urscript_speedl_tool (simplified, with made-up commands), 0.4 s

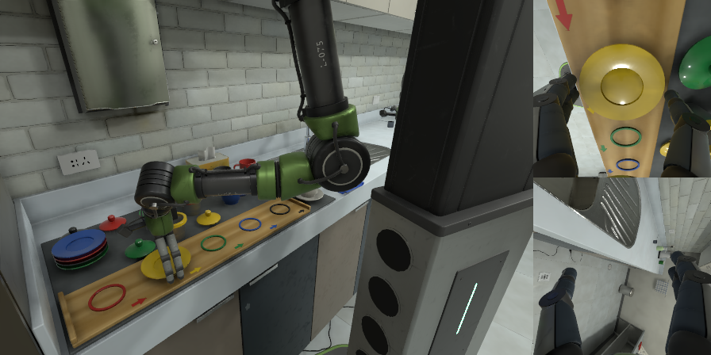R 510 229 1046, 17 52 83, 11 -85 51, 126, tips 0 -75 146, 12 74 147, -12 74 147. L -253 436 522, 0 100 0, -57 0 82, 122, tips 0 70 146, 12 -70 147, -12 -69 147. Base. Camera 482, 0 39 92, 100 1 0

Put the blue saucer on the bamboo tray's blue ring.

right: speedl(in_tool([-0.001, 0.000, 0.000, 0.00, 0.00, 0.00]), a=5)
right: rq_move(0)
right: set_thumb([0.000, 0.000, 0.000])
right: set_index([0.000, 0.000, 0.000])
right: set_middle([0.000, 0.000, 0.000])
left: speedl(in_tool([0.078, 0.079, -0.098, 0.00, 0.01, 0.07]), a=5)
left: rq_move(0)
left: set_thumb([0.000, 0.002, 0.000])
left: set_index([0.000, 0.000, 0.000])
left: set_middle([0.000, -0.003, 0.000])
set_base([0.000, 0.000, 0.000])
